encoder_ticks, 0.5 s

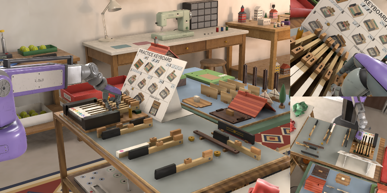R joints -35 80 82 -23 -48 40, 614 354 74, 2 2 -100, 99 11 2, 3, tips 16 34 122, 15 71 123, 7 32 70, -7 29 64, -17 31 57. Torso joints 687. Base. Camera -21 -1326 714, 41 86 -31, 90 -44 -4
1645,2962,82,1791,1505,2499,3,16,34,122,15,71,123,7,32,70,-7,29,64,-17,31,57,687,0,0,2048

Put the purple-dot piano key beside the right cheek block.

1645,2960,83,1790,1507,2499,10,16,26,122,15,77,123,7,33,72,-8,29,66,-17,31,59,687,0,0,2048
